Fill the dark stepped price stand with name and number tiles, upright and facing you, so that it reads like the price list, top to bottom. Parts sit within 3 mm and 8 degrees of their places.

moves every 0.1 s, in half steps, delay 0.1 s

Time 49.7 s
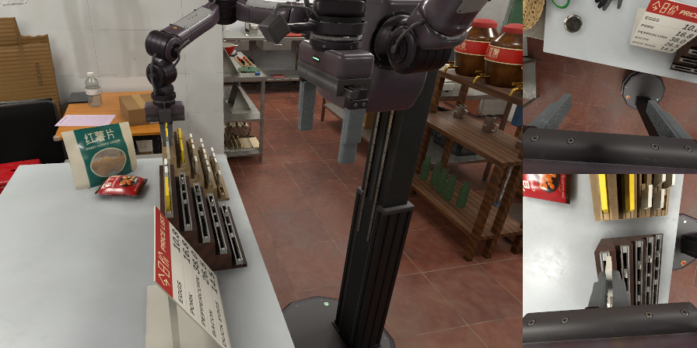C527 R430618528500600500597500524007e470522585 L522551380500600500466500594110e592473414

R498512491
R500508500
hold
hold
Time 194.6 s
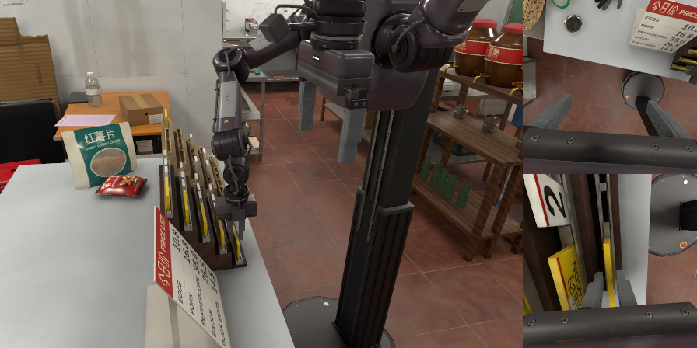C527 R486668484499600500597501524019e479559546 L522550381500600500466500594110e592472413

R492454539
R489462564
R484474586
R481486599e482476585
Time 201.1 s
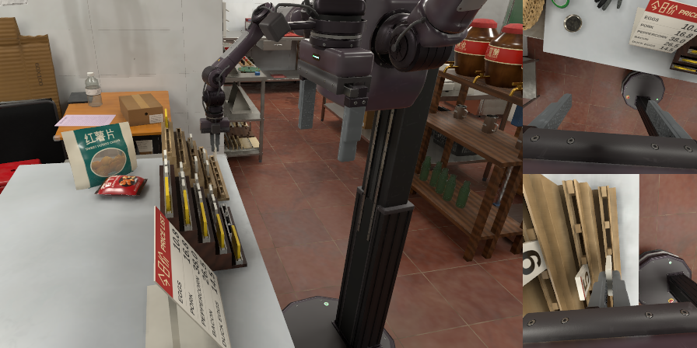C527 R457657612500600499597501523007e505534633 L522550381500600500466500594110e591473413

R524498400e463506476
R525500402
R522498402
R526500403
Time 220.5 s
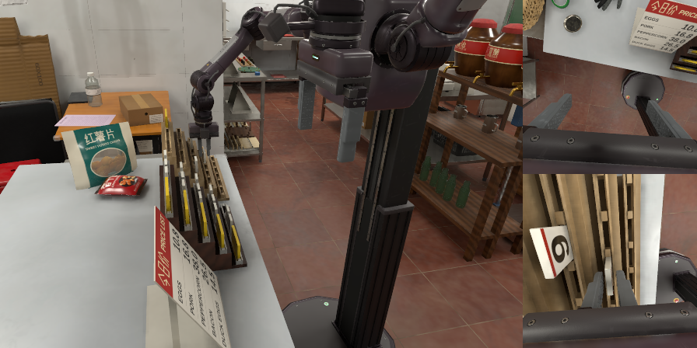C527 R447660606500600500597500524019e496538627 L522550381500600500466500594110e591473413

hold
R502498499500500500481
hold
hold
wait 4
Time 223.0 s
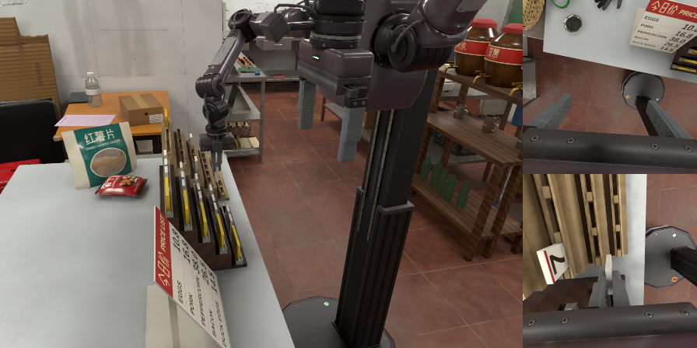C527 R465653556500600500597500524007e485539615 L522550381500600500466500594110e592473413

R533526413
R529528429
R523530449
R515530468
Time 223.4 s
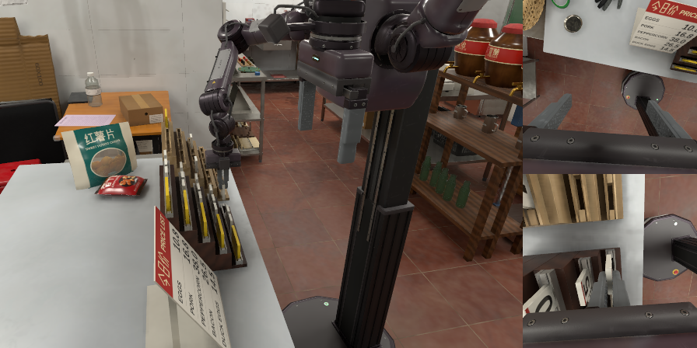C527 R472660538500600500597500524007e478546601 L522551381500600500466500594110e592473413

R508526484
R503520495
R502510499e496502485
R501504502
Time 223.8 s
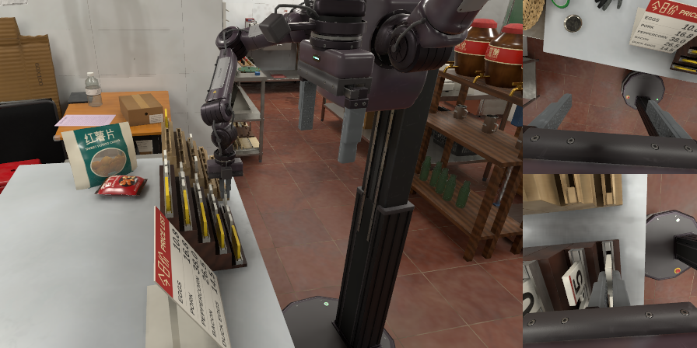C527 R474665534500600500597500524007e477551595 L522550381500600500466500594110e592473413

hold
hold
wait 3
R501498504
hold
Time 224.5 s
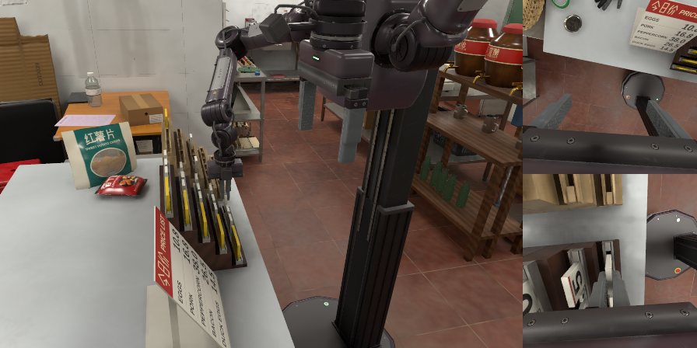C527 R474665534500600500597500524007e476551594 L522550381500600500466500594110e592472413

hold
hold
R500502503
R500506503
R500508503
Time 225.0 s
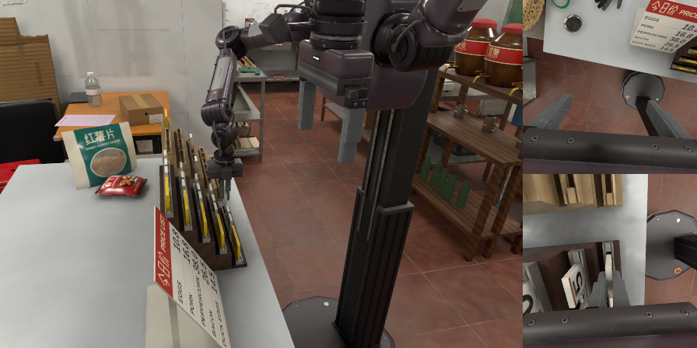C527 R473666535500600500597500524007e476551594 L522550381500600500466500594110e592472413

R500510503
R501510502
R501510502
R501510502
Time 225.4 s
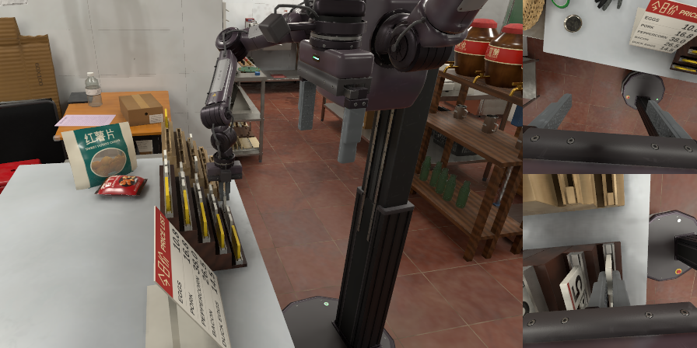C527 R473668535500600500597500524007e477552594 L522550381500600500466500594110e592472413

R501510502
R501510502
R501510502
R501508502
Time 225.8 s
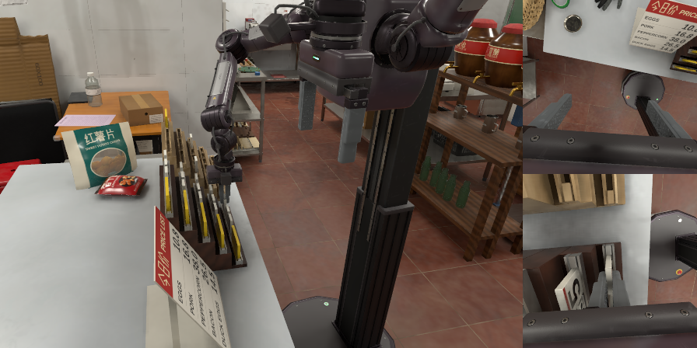C527 R473670535500600500597500524007e477553593 L522550381500600500466500594110e592472413

hold
hold
R501502504500500500512
hold
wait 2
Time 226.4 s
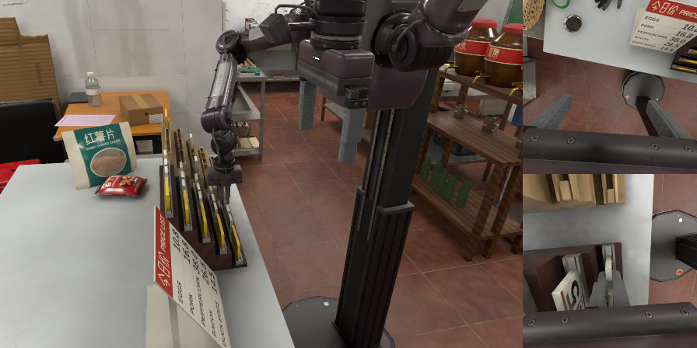C527 R473671535500600500597500524007e477554593 L522550381500600500466500594110e592472413

hold
R501500502
R501494502
R501484502
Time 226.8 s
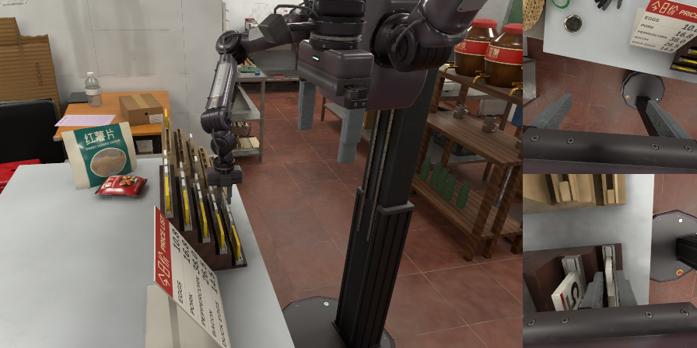C527 R473672535500600500597500524019e477554592 L522550381500600500466500594110e592472413

R501472502
R503458500
R504442502
R508428504e496464518
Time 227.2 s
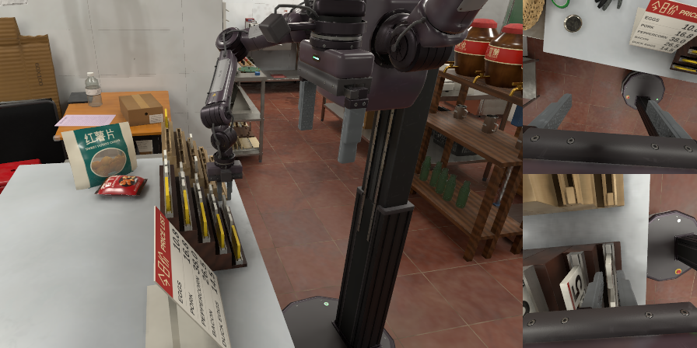C527 R473666535500600500597500524019e477551595 L522550381500600500466500594110e592472413

R521420507e497458522
R540418512
R552422515
R554434514
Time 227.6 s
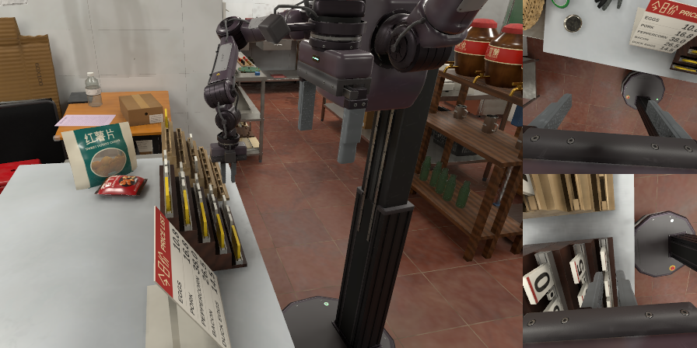C527 R478649536500600500597500524019e477543601 L522551381500600500466500594110e592473413

R547448514
R537462512
R526474507
R517484505
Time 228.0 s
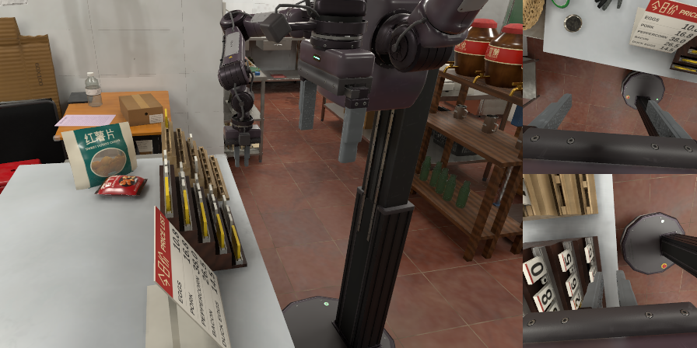C527 R487637538499600500597501524019e479539606 L523550381500600500466500594110e592473413

R511490504
hold
hold
hold
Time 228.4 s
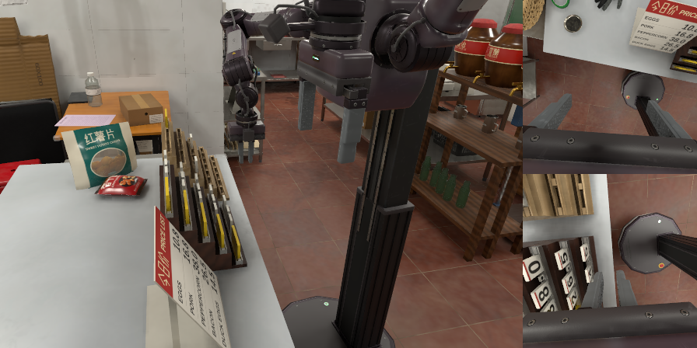C527 R490634539500600500597500524019e479538607 L522550381500600500466500594110e591473413

hold
hold
hold
hold
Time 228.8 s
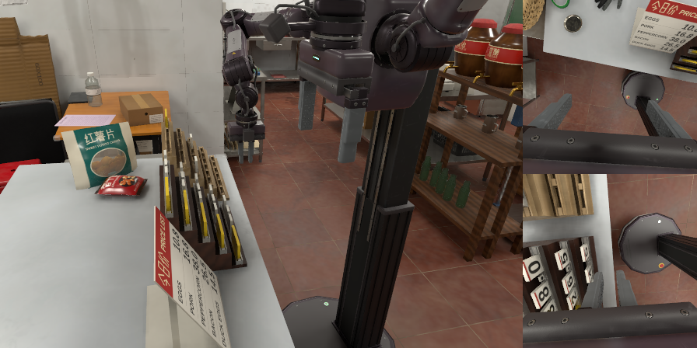C527 R490634539500600500597500524019e479538607 L522550381500600500466500594110e592473413

hold
hold
hold
hold
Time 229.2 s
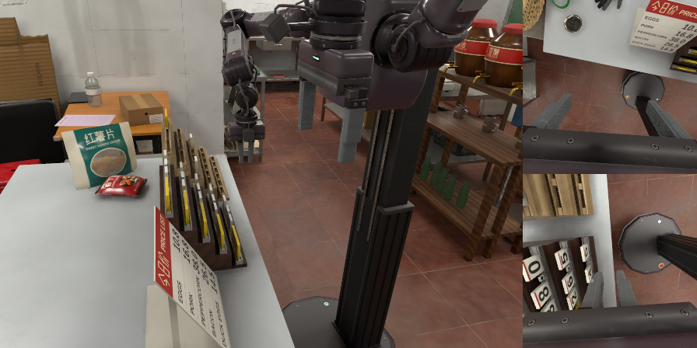C527 R490634539500600500597500524019e479538607 L522550381500600500466500594110e592473413

done
